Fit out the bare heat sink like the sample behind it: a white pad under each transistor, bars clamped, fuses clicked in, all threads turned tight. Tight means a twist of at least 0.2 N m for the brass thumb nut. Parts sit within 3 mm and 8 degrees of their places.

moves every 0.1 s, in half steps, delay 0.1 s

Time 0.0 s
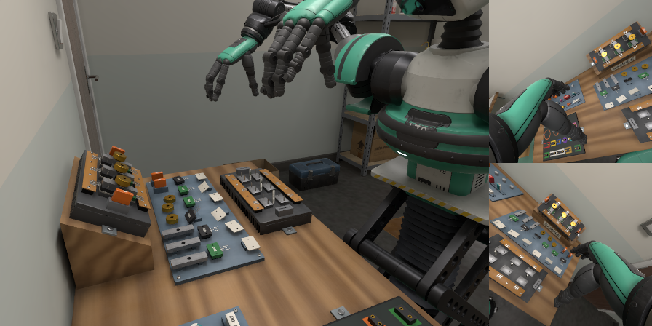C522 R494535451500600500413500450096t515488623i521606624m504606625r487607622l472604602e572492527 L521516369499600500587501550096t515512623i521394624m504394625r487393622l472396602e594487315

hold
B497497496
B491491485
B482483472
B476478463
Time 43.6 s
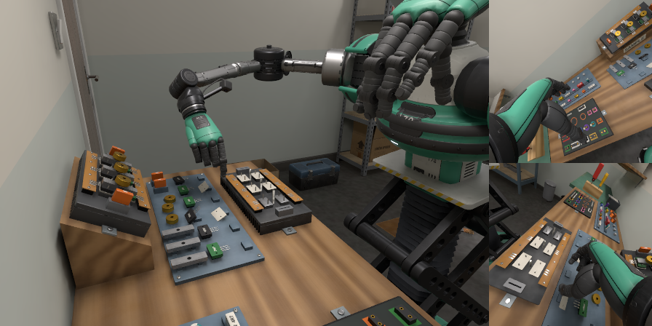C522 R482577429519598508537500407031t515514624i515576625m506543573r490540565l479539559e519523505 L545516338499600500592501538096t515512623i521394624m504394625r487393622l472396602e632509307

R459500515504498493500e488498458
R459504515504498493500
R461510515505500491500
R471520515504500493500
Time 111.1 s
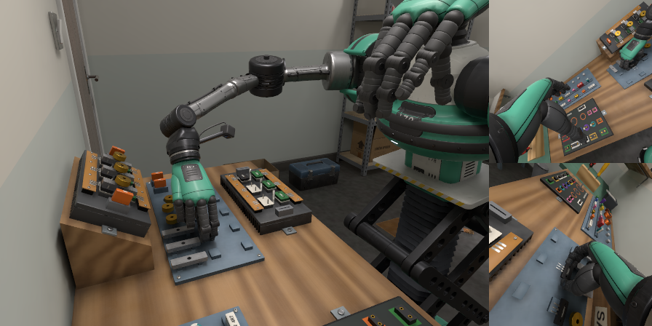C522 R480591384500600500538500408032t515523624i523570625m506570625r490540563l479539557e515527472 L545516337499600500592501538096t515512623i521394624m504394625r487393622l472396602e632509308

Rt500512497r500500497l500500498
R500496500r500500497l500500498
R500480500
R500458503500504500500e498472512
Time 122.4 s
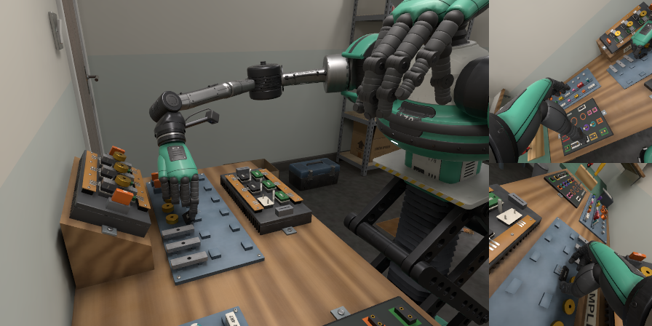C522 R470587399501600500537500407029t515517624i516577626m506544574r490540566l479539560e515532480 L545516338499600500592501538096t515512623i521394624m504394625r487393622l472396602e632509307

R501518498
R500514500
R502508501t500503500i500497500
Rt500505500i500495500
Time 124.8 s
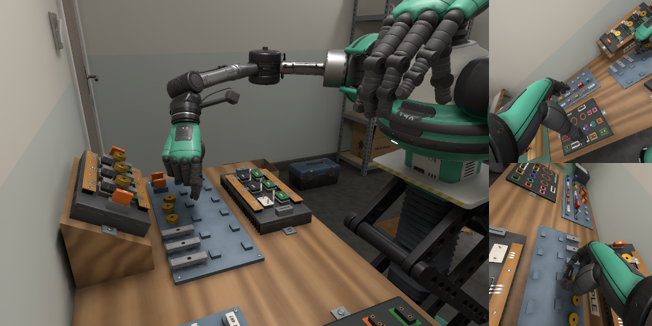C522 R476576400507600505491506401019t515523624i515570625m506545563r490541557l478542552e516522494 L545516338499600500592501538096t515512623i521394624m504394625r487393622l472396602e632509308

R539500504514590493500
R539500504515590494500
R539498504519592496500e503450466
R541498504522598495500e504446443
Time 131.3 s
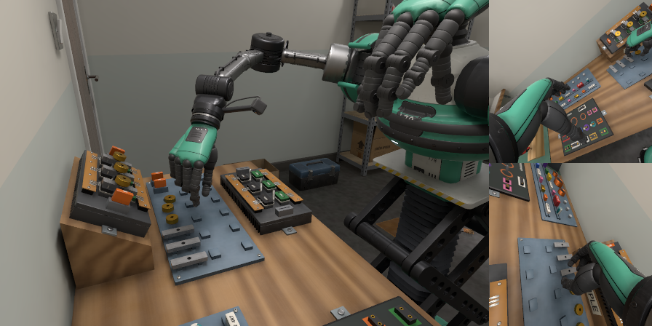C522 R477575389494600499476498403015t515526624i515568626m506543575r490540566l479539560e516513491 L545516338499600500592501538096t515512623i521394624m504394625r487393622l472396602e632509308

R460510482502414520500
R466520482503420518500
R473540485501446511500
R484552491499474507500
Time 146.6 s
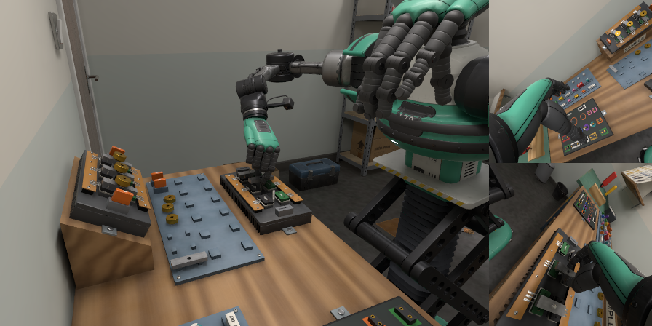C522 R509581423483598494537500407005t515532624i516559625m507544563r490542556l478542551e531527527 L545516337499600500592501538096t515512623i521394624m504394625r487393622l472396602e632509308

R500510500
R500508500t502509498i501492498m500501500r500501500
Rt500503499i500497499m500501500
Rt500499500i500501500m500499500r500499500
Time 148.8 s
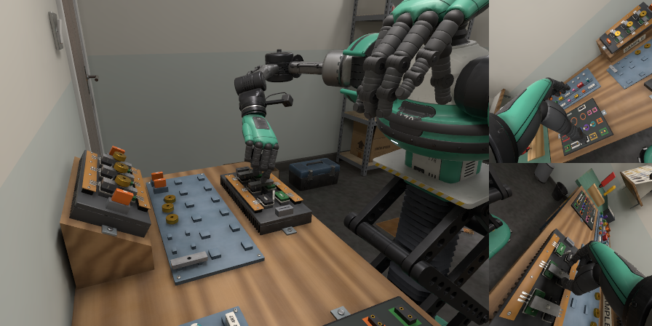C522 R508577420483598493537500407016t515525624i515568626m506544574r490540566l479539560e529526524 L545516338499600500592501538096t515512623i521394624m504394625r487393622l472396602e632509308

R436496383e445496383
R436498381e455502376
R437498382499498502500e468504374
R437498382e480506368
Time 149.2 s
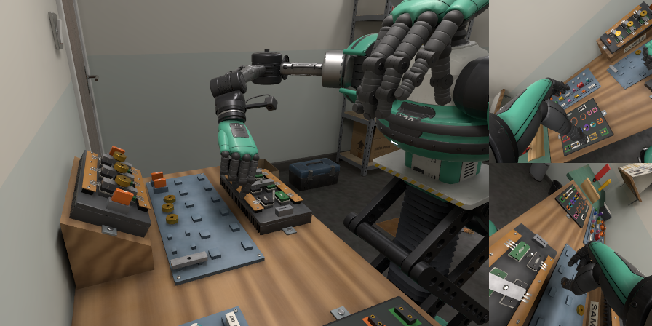C522 R495576396484599494537500407016t515525624i515568626m506544574r490540566l479539560e517525500 L545516337499600500592501538096t515512623i521394624m504394625r487393622l472396602e632509307

R436502383e493508363
R438506387e506510359
R445514401e521514363
R460534432e525520396
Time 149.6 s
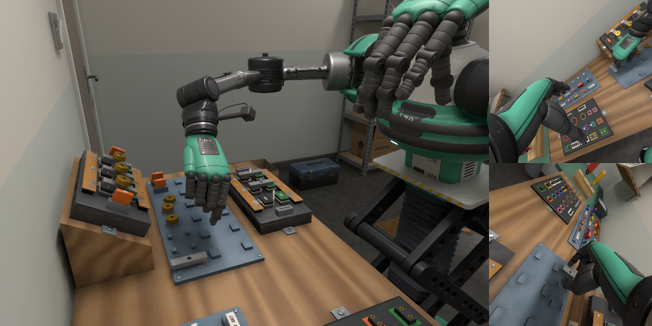C522 R483576372485599494538500407016t515525624i515568626m506544574r490540566l479539560e515527471 L545516337499600500592501538096t515512623i521394624m504394625r487393622l472396602e632509307

R474550465
R486548488
R493532496
R496516499
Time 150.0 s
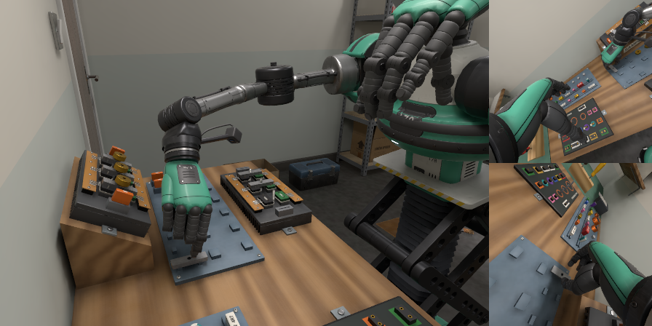C522 R477584362485599494538500407016t515525624i515568626m506544574r490540566l479539560e520531455 L545516337499600500592501538096t515512623i521394624m504394625r487393622l472396602e632509307

hold
hold
hold
hold
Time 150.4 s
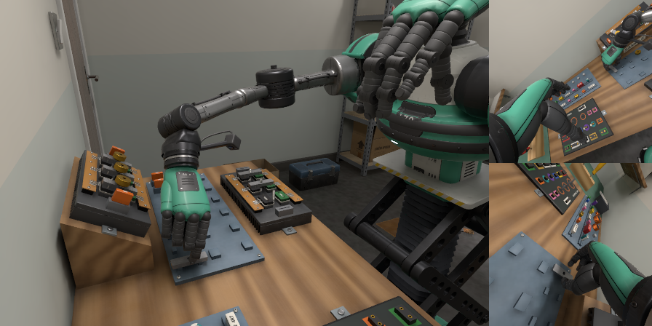C522 R477586362484599493538500407016t515525624i515568626m506544574r490540566l479539560e520532454 L545516337499600500592501538096t515512623i521394624m504394625r487393622l472396602e632509308

R499508502
R499514502
R499518502
R497516500
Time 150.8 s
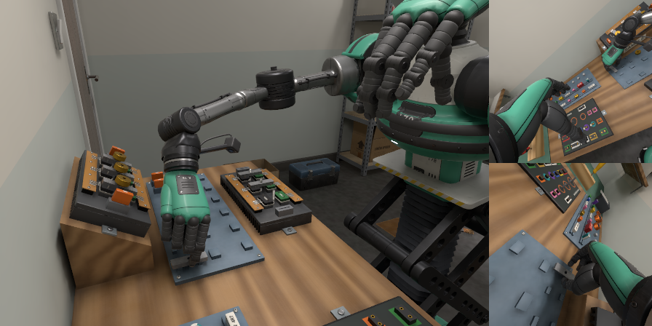C522 R477588362484599494538500407016t515525624i515568626m506544574r490540566l479539560e520533454 L545516337499600500592501538096t515512623i521394624m504394625r487393622l472396602e632509308

R498512499
R498508499t500503500i500496500
Rt500505500i500494500
Rt500505500i500494500
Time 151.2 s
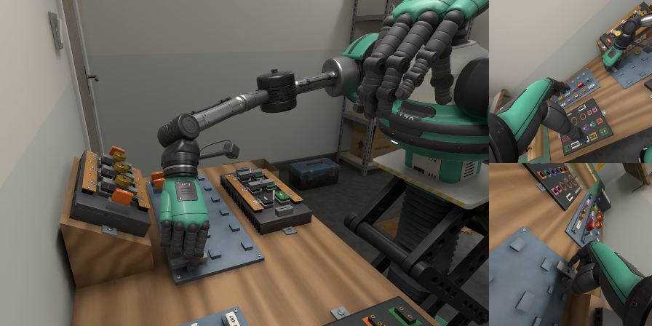C522 R476591362484599494538500407014t515527624i515566626m506544574r490540566l479539560e521535453 L545516337499600500592501538096t515512623i521394624m504394625r487393622l472396602e632509308

Rt500505500i501494500
Rt500504500i501495500
Rt500504500
Rt500503499i500496499
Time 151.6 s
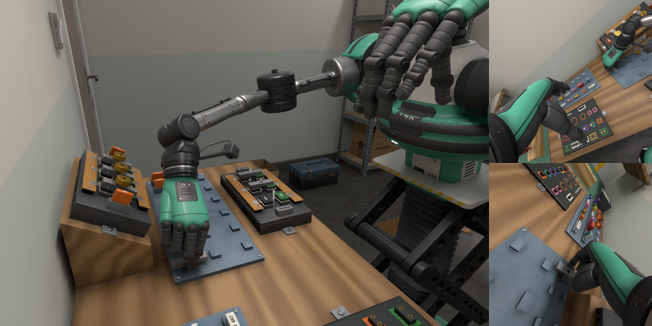C522 R476591362484599493538500407006t515531625i516561626m506544574r490540566l479539560e521535453 L545516337499600500592501538096t515512623i521394624m504394625r487393622l472396602e632509308

Rt501507498i501492497m500500498r500500498l500501498
Rt501511496i502488495m500500497r500500497l501500497
Rm500500497l501500497
Rt501512496i502489496m500500497r500500497l501500497
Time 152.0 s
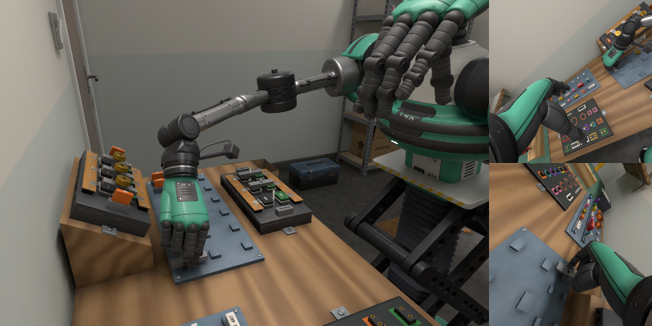C522 R476591362484599494538500407005t515532624i516559625m506544572r490540564l479539558e521535453 L545516337499600500592501538096t515512623i521394624m504394625r487393622l472396602e632509308

Rm500500497r500500497
Rm500500497l500500498
Ri501489497m500500497r500500497l500500498
hold
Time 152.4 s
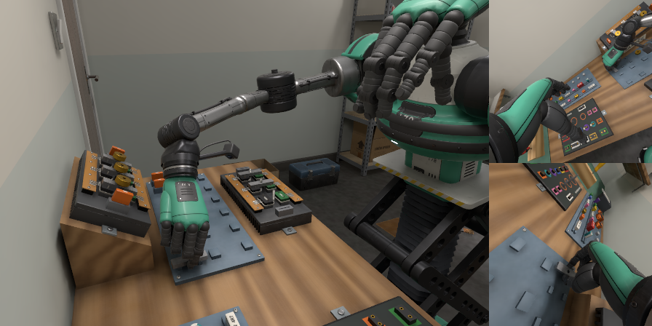C522 R476591362484599494538500407005t515532624i516559625m507544569r490540561l479539555e521535453 L545516337499600500592501538096t515512623i521394624m504394625r487393622l472396602e632509308

R502496501m500500497r500501497l500501498
R503482503
R506460505t501511497i502488496m500500497r500501498l500501498
R518434515
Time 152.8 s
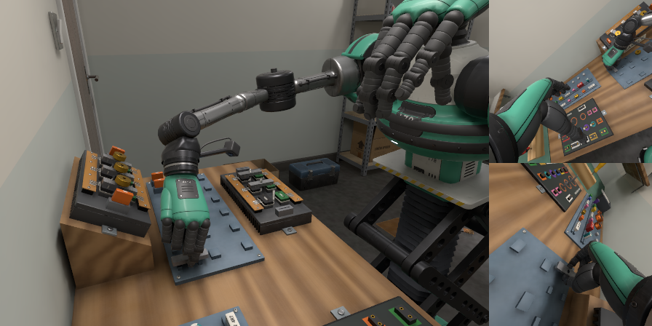C522 R477589362484599494538500407005t515532624i516559626m507544566r490540558l479540553e521534454 L545516337499600500592501538096t515512623i521394624m504394625r487393622l472396602e632509308

R532420530e475458570
R552442557m500501498r500501499l500501499e473462600
R569476579e479476621
R579494590
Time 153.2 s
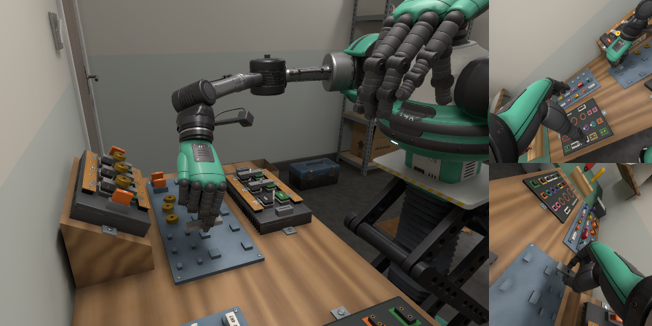C522 R484576370483598493538500407005t515532624i516559626m507545563r490541557l478541551e516527468 L545516337499600500592501538096t515512623i521394624m504394625r487393622l472396602e632509307

R582500592r499502499
R582500595501502498500
R582500595e521488609
R577500589e527488598
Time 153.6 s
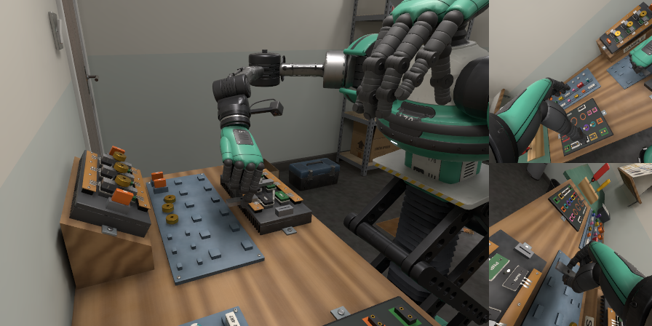C522 R500575390482598493537500407005t515532624i516559626m507545562r490543556l478542551e516525494 L545516337499600500592501538096t515512623i521394624m504394625r487393622l472396602e632509307

R571502581e530494585
R557504566e529498571
R544506550
R525512529
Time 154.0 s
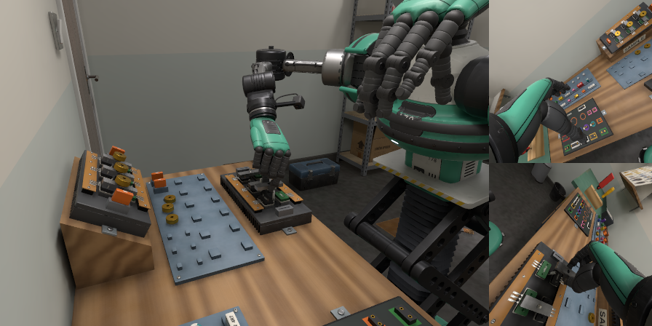C522 R514576405482598493536500407005t515532624i516559626m507545562r490543556l478542551e522523512 L545516338499600500592501538096t515512623i521394624m504394625r487393622l472396602e632509308

R511516512
R503512503
hold
hold
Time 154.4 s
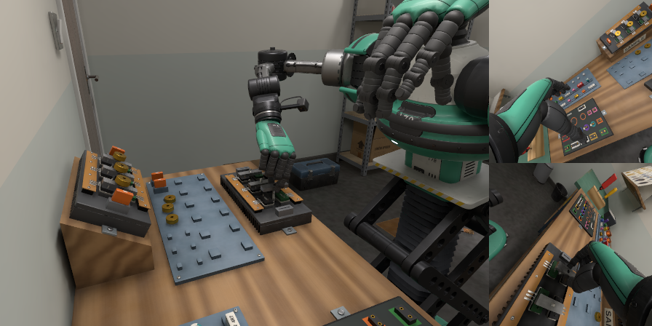C522 R516578408483598494537500407005t515532624i516559626m507545562r490543556l478542551e524524516 L545516337499600500592501538096t515512623i521394624m504394625r487393622l472396602e632509307

R500500500
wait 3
R498502499500498500500
R498504499500496500500
R498506499
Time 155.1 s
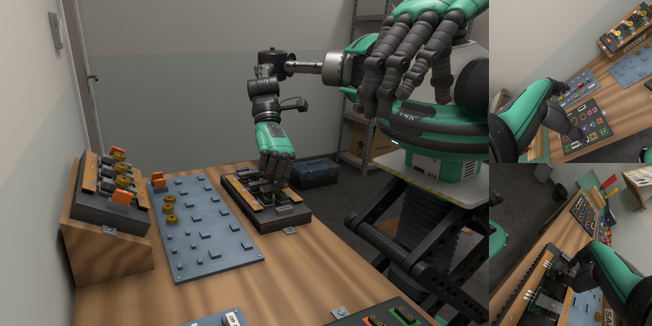C522 R516579408483598494538501407005t515532624i516559626m507545562r490543556l478542551e523525516 L545516338499600500592501538096t515512623i521394624m504394625r487393622l472396602e632509308

R498506499
R500508500
R500512500
R500514500
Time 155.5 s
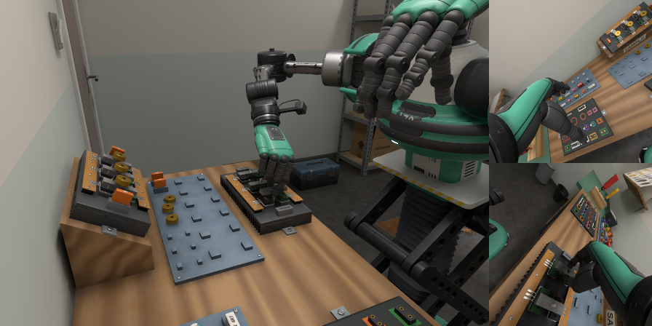C522 R516581408483598494538501408005t515532624i516559626m507545562r490543556l478542551e523526515 L545516338499600500592501538096t515512623i521394624m504394625r487393622l472396602e632509308

R500512500
R502510501
R502508501t501509498i501491497
Rt500503499i500497499
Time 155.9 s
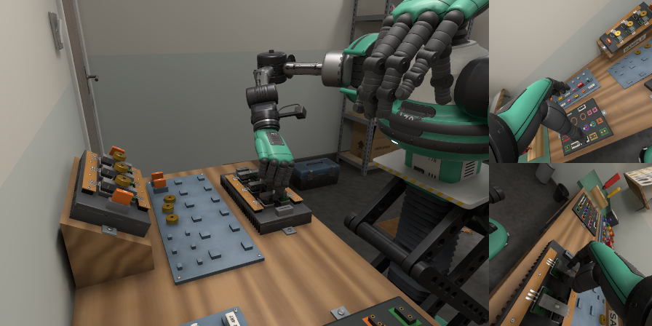C522 R516583408483598494538501408005t515532624i516559626m507545562r490543556l478542551e523526515 L545516337499600500592501538096t515512623i521394624m504394625r487393622l472396602e632509308

Rt500499500i500501500
Rt500499500i500501500
Rt500498500i500502500
Rt500498500i500502500
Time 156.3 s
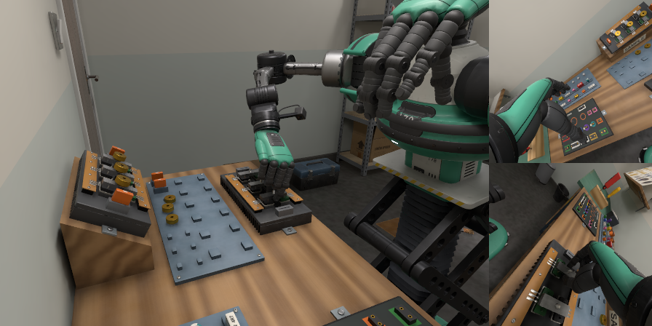C522 R516583408483598494538501408008t515530624i516561626m507545562r490543556l478542551e523527515 L545516338499600500592501538096t515512623i521394624m504394625r487393622l472396602e632509307

Rt500494500i499507500m500500502r500499501l500499501
Rt500496500r500499502
Rt500498500m500499505r500498506l501498505
Rm500498508r500499504l501499504
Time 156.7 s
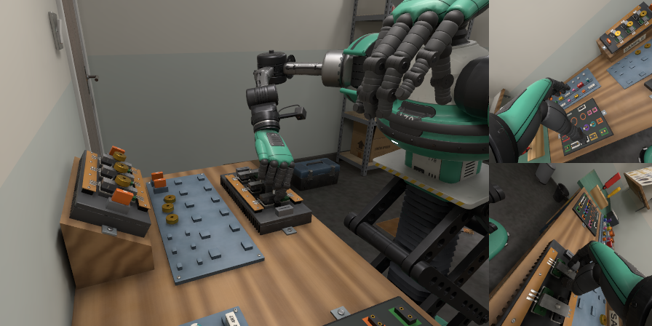C522 R516583408483598494538501408016t515526624i515567626m507545564r490542557l478541552e523527515 L545516338499600500592501538096t515512623i521394624m504394625r487393622l472396602e632509307

Rm500499505
Rr500498503l501499503
Rm499500502r500498503
Rm499499503r500499503l501499503
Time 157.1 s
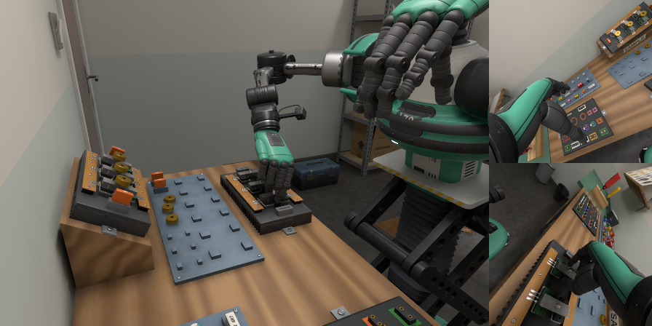C522 R516583408483598494538501408015t515526624i515568626m507544570r490540562l479539557e523527515 L545516338499600500592501538096t515512623i521394624m504394625r487393622l472396602e632509307

Rm500499503r500500502l500500502
R500498500t500498500i500502499m500500502
R500484500t500497500m500501502r500501501
R500468500i500502500r500501501
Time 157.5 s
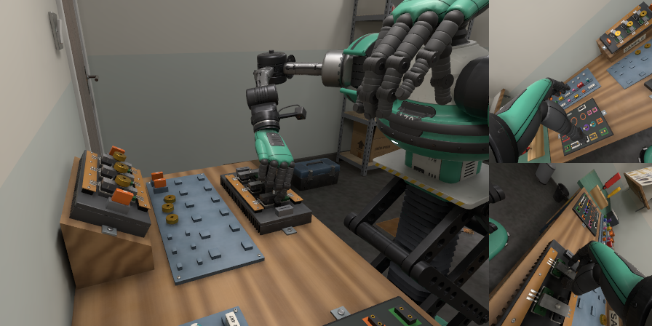C522 R516583408483598494538501408016t515525624i515569625m506543573r490539565l479539559e523526515 L545516338499600500592501538096t515512623i521394624m504394625r487393622l472396602e632509307

R500458500
R500454500
R500464500
R500476500
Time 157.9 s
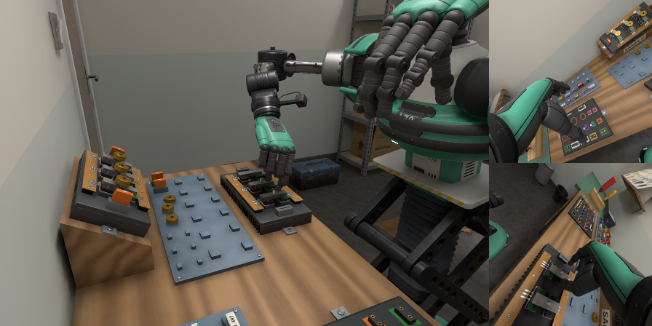C522 R516574408483598493538500408019t515523624i515571626m506543574r490540566l479539559e523524516 L545516338499600500592501538096t515512623i521394624m504394625r487393622l472396602e632509308

hold
R500496500
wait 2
Rt500499500i500501500
Rt500491502i501510502m499501512
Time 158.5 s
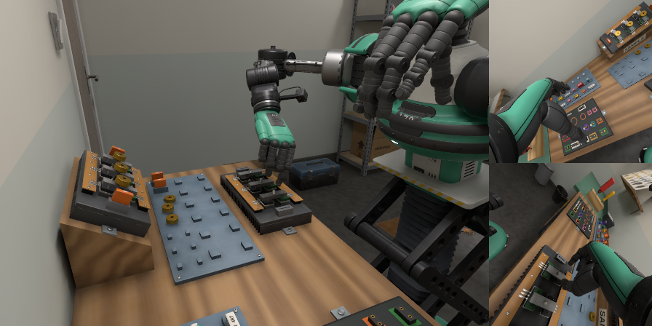C522 R516572408483598494538500408019t515523624i515571626m506543574r490540566l479539559e523523516 L545516338499600500592501538096t515512623i521394624m504394625r487393622l472396602e632509308

Rt500479502i503521502m498512533
Rt500471499i506528499m498539546
Rt501474497i506522497m499559537
Ri506514497m502546517
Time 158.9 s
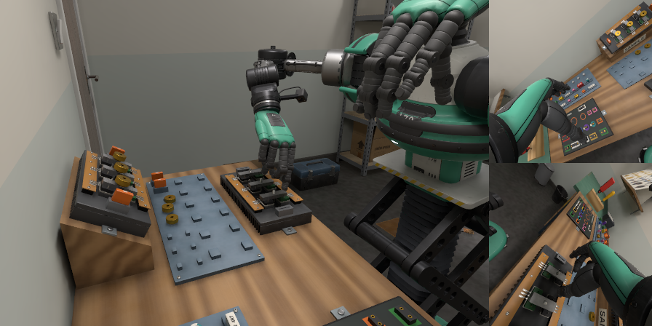C522 R515573408483598494538500408067t515499625i519596627m504566617r490540566l479539559e523523516 L545516338499600500592501538096t515512623i521394624m504394625r487393622l472396602e632509308

Rm502527502
Rm502510499
hold
R490498505t500505501i500494500m500492500
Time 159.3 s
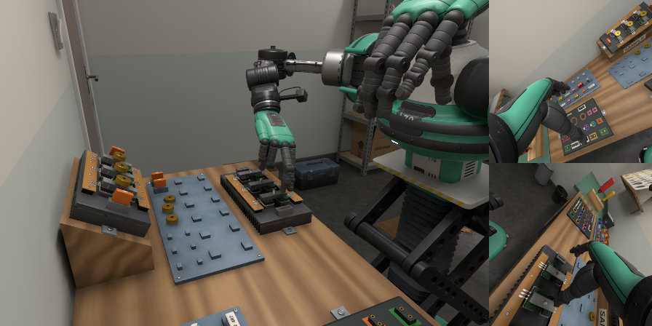C522 R516573408483598494538500408096t515488623i524604625m506605625r490540566l479539559e523523516 L545516338499600500592501538096t515512623i521394624m504394625r487393622l472396602e632509307

R476498513t500511501i500489500m500487500e505496512
R454500524t499514501i500488500m500487500e507498514
R436500532t499513500i500488500m500488500e509502518
R425500539499500502500t500512500i500487500m500488500e508506515
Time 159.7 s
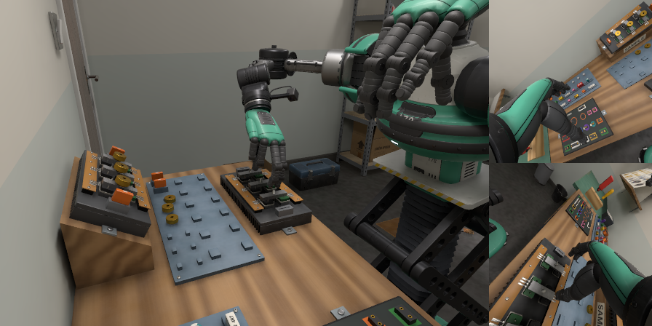C522 R509572411483598493538500408077t515500624i524592625m506592625r490540566l479539559e524523517 L545516337499600500592501538096t515512623i521394624m504394625r487393622l472396602e632509307

R423500542t500512500i500487500m500488500e507506511
R423500542t500513500i500488500m500488500e505506507
R424498541t500511500i500488500m500488500e502504501
R424498541t500510500i500488500m500488500e500504500
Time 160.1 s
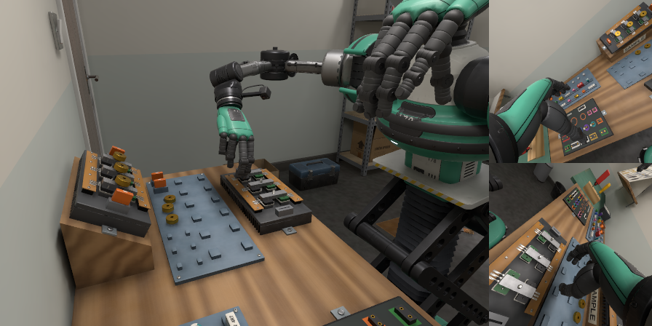C522 R491572421483598493538500408043t515517624i524574625m506575625r490540566l479539559e526524520 L545516338499600500592501538096t515512623i521394624m504394625r487393622l472396602e632509308

R422500539t500509500i500493500m500490500e497504495
R422500539500500503500t500509500i500495500m500495500e493504489
R422498539t500500499i500499500m500499500e492502485
R424500541500502503500t501504499i500495499m500497499r500500499l500501499e490502484
